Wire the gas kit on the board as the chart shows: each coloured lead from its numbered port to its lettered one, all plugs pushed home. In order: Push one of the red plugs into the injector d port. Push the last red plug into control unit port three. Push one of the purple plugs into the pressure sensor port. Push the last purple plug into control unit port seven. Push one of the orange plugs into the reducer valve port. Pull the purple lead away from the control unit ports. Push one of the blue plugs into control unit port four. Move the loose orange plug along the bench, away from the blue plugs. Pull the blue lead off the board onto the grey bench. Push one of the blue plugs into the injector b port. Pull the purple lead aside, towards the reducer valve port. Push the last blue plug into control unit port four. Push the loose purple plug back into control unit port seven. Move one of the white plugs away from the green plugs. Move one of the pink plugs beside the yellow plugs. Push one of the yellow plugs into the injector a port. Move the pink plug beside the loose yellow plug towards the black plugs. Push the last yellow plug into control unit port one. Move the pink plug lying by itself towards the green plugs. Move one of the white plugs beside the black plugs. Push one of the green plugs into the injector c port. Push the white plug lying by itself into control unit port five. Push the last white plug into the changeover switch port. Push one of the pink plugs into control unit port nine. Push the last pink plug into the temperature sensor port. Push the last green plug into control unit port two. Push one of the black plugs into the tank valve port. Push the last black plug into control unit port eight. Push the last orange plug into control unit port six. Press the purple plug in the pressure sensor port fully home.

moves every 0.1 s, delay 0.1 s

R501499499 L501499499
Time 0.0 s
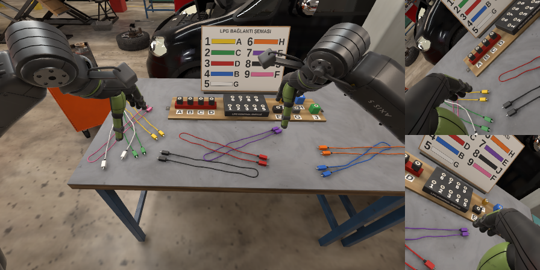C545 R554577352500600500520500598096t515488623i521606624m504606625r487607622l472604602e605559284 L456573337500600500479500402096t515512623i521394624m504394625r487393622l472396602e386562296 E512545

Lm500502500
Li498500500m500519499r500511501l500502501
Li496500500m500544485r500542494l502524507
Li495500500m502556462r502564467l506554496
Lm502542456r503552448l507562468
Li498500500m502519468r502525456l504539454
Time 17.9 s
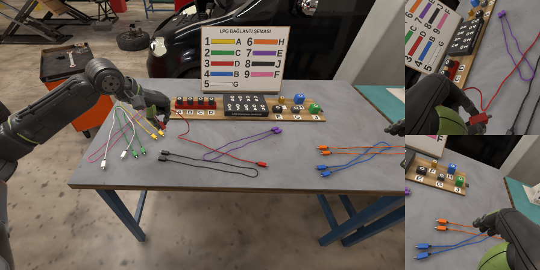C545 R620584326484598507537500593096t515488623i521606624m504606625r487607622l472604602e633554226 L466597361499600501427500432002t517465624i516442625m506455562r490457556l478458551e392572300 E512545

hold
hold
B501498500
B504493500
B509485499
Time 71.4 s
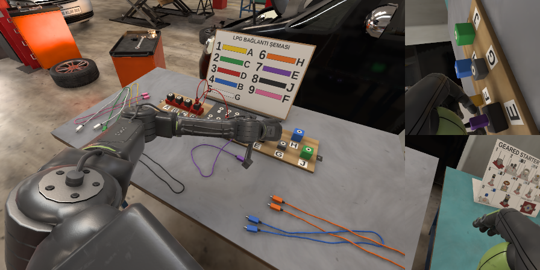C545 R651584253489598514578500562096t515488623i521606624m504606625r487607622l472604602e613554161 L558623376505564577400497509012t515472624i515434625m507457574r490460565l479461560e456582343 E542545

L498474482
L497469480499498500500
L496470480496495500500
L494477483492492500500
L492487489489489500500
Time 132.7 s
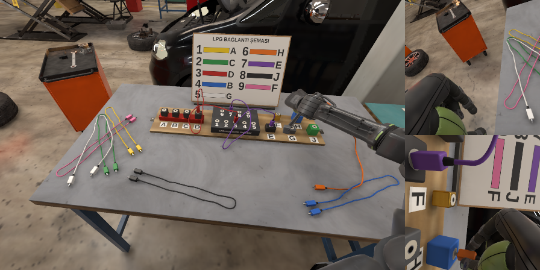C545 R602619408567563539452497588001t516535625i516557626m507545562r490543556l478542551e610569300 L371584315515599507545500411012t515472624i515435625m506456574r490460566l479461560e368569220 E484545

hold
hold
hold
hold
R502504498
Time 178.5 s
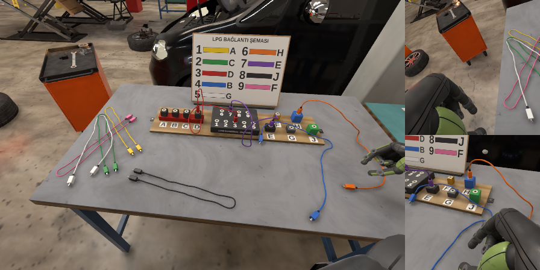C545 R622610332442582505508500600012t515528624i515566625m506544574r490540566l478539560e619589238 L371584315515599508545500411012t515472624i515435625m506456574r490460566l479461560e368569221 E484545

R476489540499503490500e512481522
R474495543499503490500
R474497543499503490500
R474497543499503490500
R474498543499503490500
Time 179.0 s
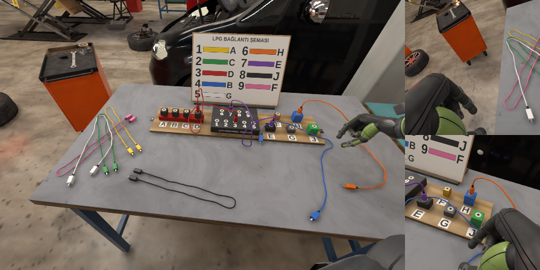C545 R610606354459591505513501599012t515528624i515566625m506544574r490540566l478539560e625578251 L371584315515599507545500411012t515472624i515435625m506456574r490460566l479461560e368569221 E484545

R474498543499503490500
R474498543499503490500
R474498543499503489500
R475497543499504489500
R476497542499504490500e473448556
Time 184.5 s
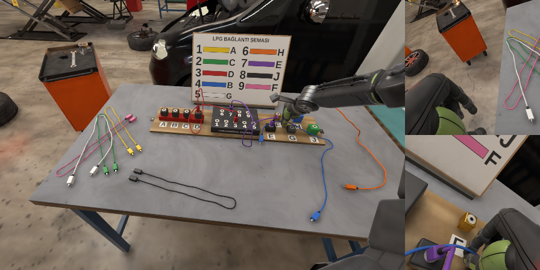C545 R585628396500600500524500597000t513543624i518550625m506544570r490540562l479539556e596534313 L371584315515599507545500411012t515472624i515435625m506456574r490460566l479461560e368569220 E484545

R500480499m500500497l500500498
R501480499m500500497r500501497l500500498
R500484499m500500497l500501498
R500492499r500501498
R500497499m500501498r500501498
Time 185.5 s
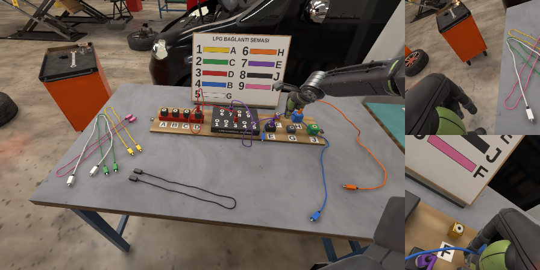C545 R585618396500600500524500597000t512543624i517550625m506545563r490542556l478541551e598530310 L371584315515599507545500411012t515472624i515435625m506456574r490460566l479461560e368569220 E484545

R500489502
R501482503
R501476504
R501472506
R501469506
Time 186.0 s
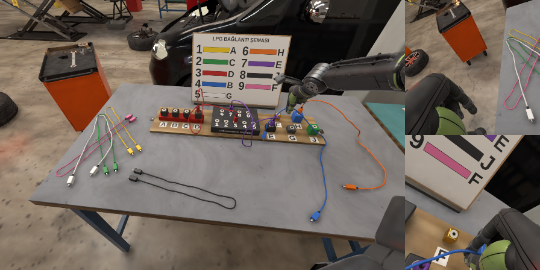C545 R585611398500600500524500597000t512543624i517550625m506545563r490543556l478542551e599528308 L371584315515599507545500411012t515472624i515435625m506456574r490460566l479461560e368569220 E484545

R500467505
R499465504
R498465502
R498464501
R498465500
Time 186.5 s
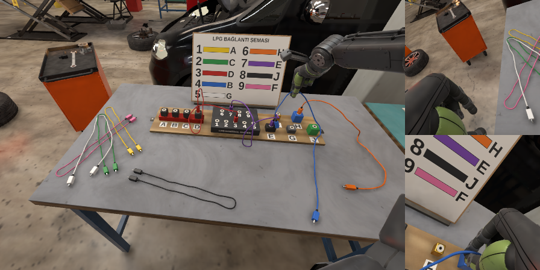C545 R585594401500600500524500597000t512543623i517550625m506545563r490543556l478542551e599523306 L371584315515599507545500411012t515472624i515435625m506456574r490460566l479461560e368569220 E484545

R498466500
R497467500
R498470500
R498474500
R499479500
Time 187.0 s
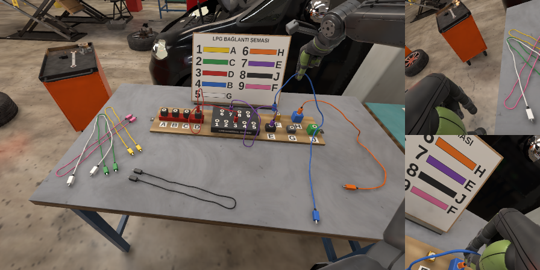C545 R583576402500600500524500597000t512543623i517550625m506545563r490543556l478542551e598518304 L371584315515599507545500411012t515472624i515435625m506456574r490460566l479461560e368569220 E484545

R499486499
R500493499
hold
hold
hold
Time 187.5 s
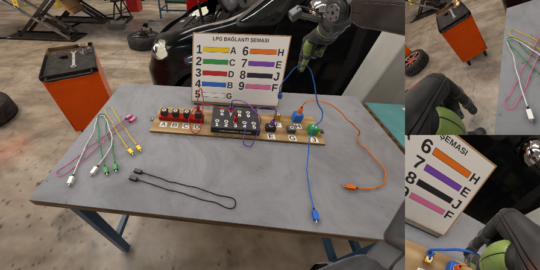C545 R583570402500600500524500597000t512543623i517550625m506545563r490543556l478542551e597516304 L371584315515599507545500411012t515472624i515435625m506456574r490460566l479461560e368569220 E484545

hold
hold
hold
hold
hold
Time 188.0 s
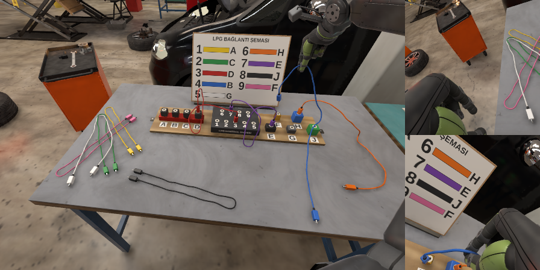C545 R583570402500600500524500597000t512543623i517550625m506545563r490543556l478542551e597516304 L371584315515599507545500411012t515472624i515435625m506456574r490460566l479461560e368569220 E484545

hold
hold
hold
hold
hold
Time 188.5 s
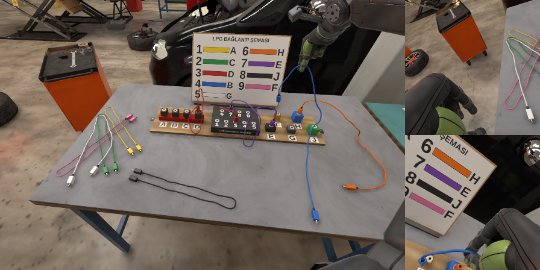C545 R583570402500600500524500597000t512543623i517550625m506545563r490543556l478542551e597516304 L371584315515599507545500411012t515472624i515435625m506456574r490460566l479461560e368569220 E484545

hold
hold
hold
hold
R500499490
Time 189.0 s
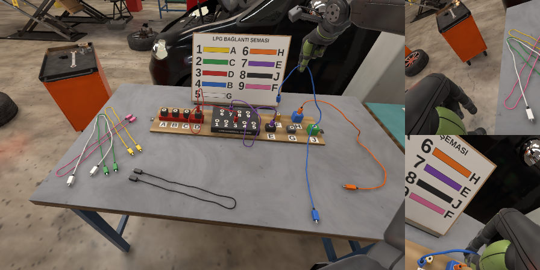C545 R583570402500600500524500597000t512543623i517550625m506545563r490543556l478542551e597516304 L371584315515599507545500411012t515472624i515435625m506456574r490460566l479461560e368569220 E484545

R500499480
R500498471
R499498466
R499499461
R498500458
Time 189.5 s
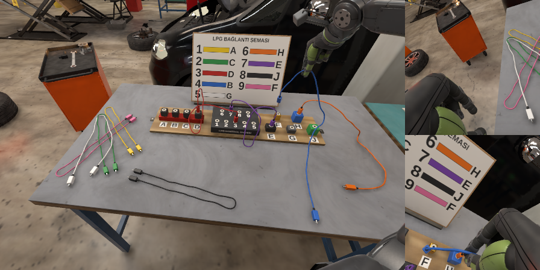C545 R583570391500600500524500597000t512543623i517550625m506545563r490543556l478542551e604514295 L371584315515599507545500411012t515472624i515435625m506456574r490460566l479461560e368569220 E484545

R497501457
R497503458e521509472
R495508459
R492512461
R490517463
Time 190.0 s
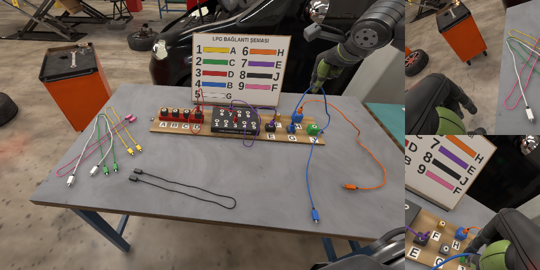C545 R581572369500600501524499597000t512544623i517550625m506545563r490543556l478542551e617520280 L371584315515599507545500411012t515472624i515435625m506456574r490460566l479461560e368569220 E484545

R488521465
R487524467
R487526469
R489528474
R491531478
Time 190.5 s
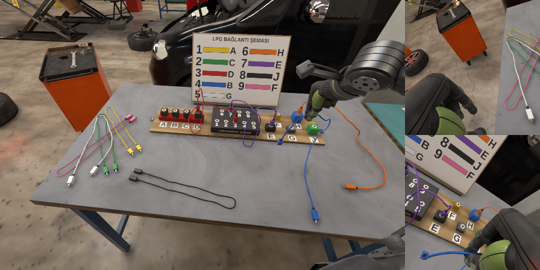C545 R574584351500600500525500597000t512544623i517550625m506545563r490543556l478542551e624531273 L371584315515599507545500411012t515472624i515435625m506456574r490460566l479461560e368569220 E484545

R494536484
R498538489
R503539492
R509538494
R516537496
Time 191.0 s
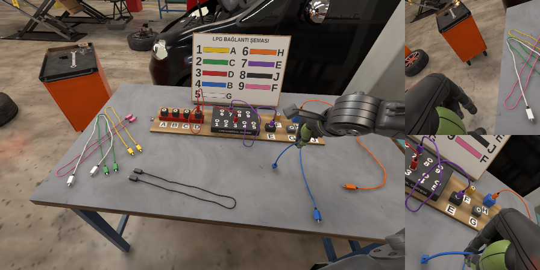C545 R572604343500600500525500597000t512544623i517550625m506545563r490543556l478542551e625535273 L371584315515599507545500411012t515472624i515435625m506456574r490460566l479461560e368569220 E484545

R521535497
R524534496
R525533496
R524530497
R521526497
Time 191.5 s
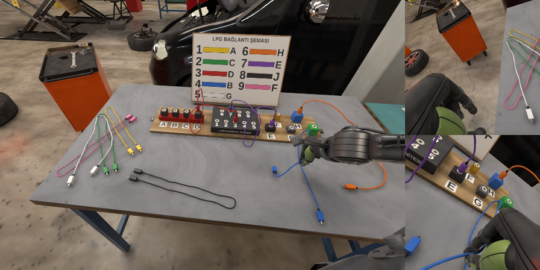C545 R583624341500600500524500597000t512544623i517550625m506545563r490543556l478542551e625535273 L371584315515599507545500411012t515472624i515435625m506456574r490460566l479461560e368569220 E484545

R517522497
R513517498
R508509499
hold
R500499499
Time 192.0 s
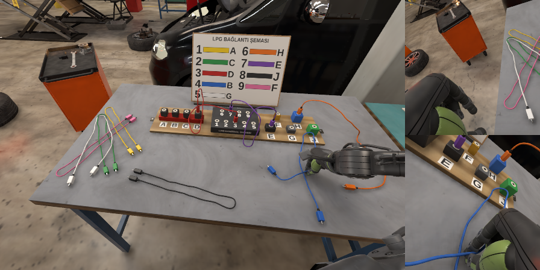C545 R591634340500600500524500597000t511544623i517550625m506545563r490543556l478542551e625537273 L371584315515599507545500411012t515472624i515435625m506456574r490460566l479461560e368569220 E484545

hold
hold
hold
hold
R499499500
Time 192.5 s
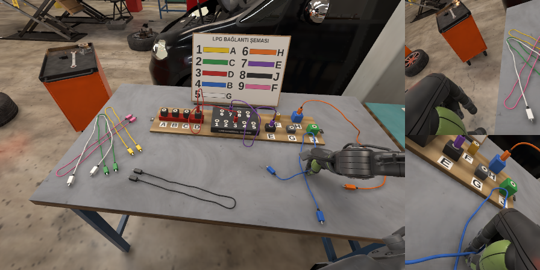C545 R591634340500600500524500597000t511544623i517550625m506545563r490543556l478542551e625537273 L371584315515599507545500411012t515472624i515435625m506456574r490460566l479461560e368569220 E484545

hold
hold
hold
Rt507524488i505475486r500499501l500500501
Rt505505496i501494496m500499505r500498504l500500503
Rt504483501i499517500m500498508r500498507l501498506
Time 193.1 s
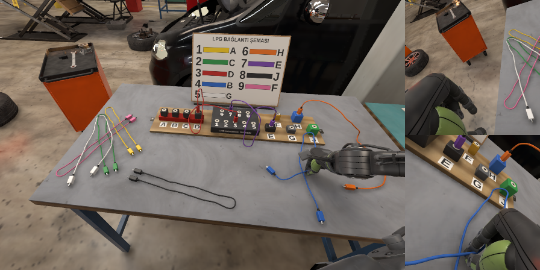C545 R591634340500600500524500597000t511544623i517550625m506545563r490543556l478542551e625537273 L371584315515599507545500411012t515472624i515435625m506456574r490460566l479461560e368569220 E484545

Rt503475501i498525500m500500507r500498508l501498507
Rt502478502i498523501m500500503
Rm500500502r500499503l501499503
Rm500500504r500500502l500500501
Ri500502500l500500501
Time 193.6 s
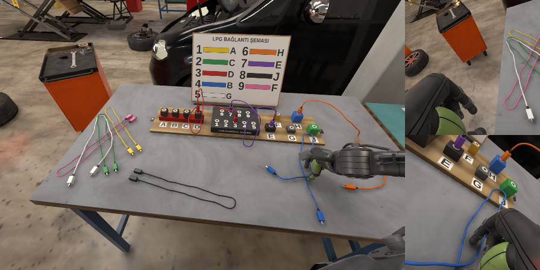C545 R591634340500600500524500597024t515520625i515574625m507544571r490540565l479539559e625537273 L371584315515599507545500411012t515472624i515435625m506456574r490460566l479461560e368569220 E484545

hold
hold
hold
hold
hold
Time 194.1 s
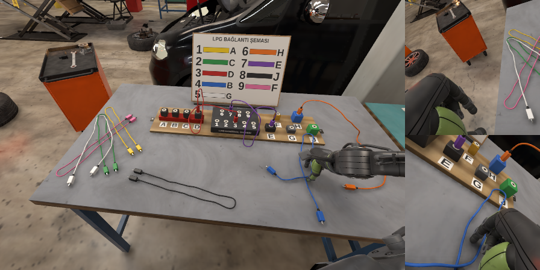C545 R591634340500600500524500597026t515519625i515576625m507544574r490540566l479539560e625537273 L371584315515599507545500411012t515472624i515435625m506456574r490460566l479461560e368569220 E484545

hold
Rt500500499
Rt499500499
hold
Ri500499500
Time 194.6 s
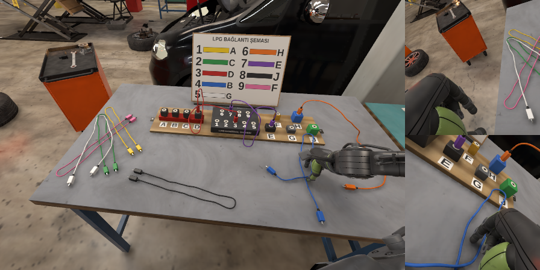C545 R591634340500600500524500597026t515519624i515576625m507544574r490540566l479539560e625537273 L371584315515599507545500411012t515472624i515435625m506456574r490460566l479461560e368569220 E484545

hold
hold
Rt500500501
hold
Ri499500500
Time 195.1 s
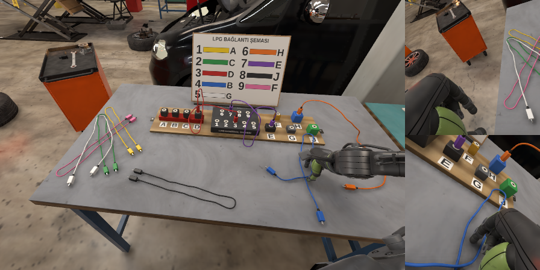C545 R591634340500600500524500597026t515519624i515575625m507544574r490540566l479539560e625537273 L371584315515599507545500411012t515472624i515435625m506456574r490460566l479461560e368569220 E484545

hold
R500494500t501500500
R500483500
R500474499
R500472499i501500500
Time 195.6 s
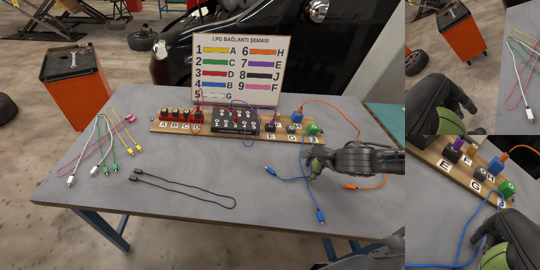C545 R591631340500600500525500597026t515519625i514575625m507544574r490540566l479539560e625535272 L371584315515599507545500411012t515472624i515435625m506456574r490460566l479461560e368569220 E484545

R500472499e493473494
R500473499e492473494
R500479500e493479495
R499490500
R500497499
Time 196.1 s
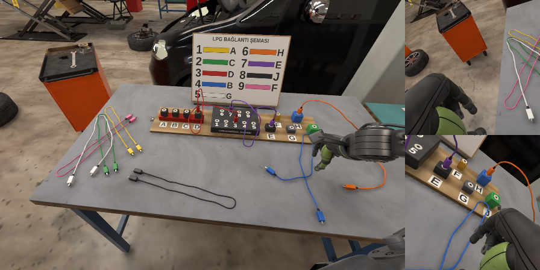C545 R591617340500600500524500597026t515519625i515575625m507544574r490540566l479539560e622521269 L371584315515599507545500411012t515472624i515435625m506456574r490460566l479461560e368569221 E484545

hold
hold
hold
R500493500t500505500i500495500
R500485500i500490500
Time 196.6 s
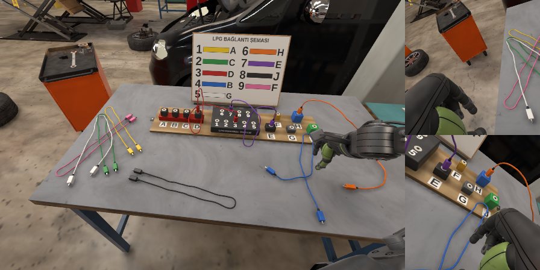C545 R591616340500600500525500597026t515519625i515575625m507544574r490540566l479539560e621520269 L371584315515599507545500411012t515472624i515435625m506456574r490460566l479461560e368569221 E484545

R500477499t500505500i500496500
R500473498t500505500i500495500
R499477496501502502500t500505500
R499484495502505504500t500503499
R500489493502509507500t500512497i501488497m500500498r500500498l500500498
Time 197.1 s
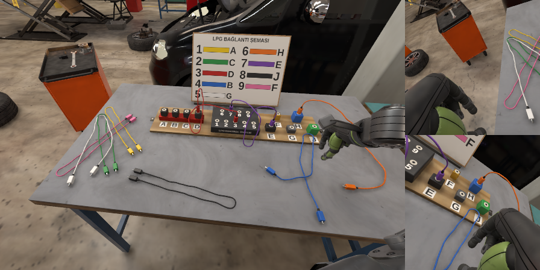C545 R591605340498600501527500596014t515527625i516567625m507544574r490540566l479539560e617510264 L371584315515599507545500411012t515472624i515435625m506456574r490460566l479461560e368569221 E484545

R500490492503512509500t500505499i500495499m500500499r499500500l501500500
R499490492504512510500t500511497i501490497m500500497r500500498l500500498
R499491492504512510500t500495502i499506502m500500501r500500501l500500501
R499491492504512509500
R499491493504512508500
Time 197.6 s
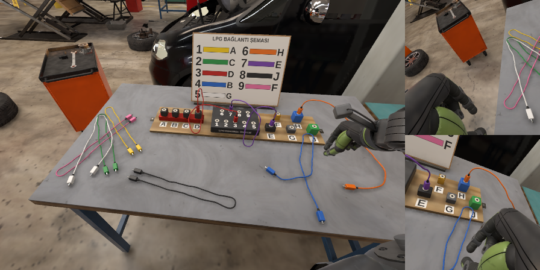C545 R590600336482598510547500588004t515534623i516561624m507544573r490540565l478539559e618510256 L371584315515599507545500411012t515472624i515435625m506456574r490460566l479461560e368569221 E484545

R500493495504510507500
R500496497503507505500
R500498498
R500499499500501501500
hold
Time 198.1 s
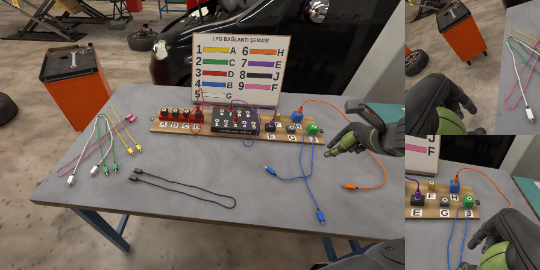C545 R589597334475595518558500581011t515529625i515565626m507544574r490540566l478539559e619511249 L371584315515599508545500411012t515472624i515435625m506456574r490460566l479461560e368569221 E484545

hold
B500500501
B495502511
B488506528
B481510544
R498497495 B478511552
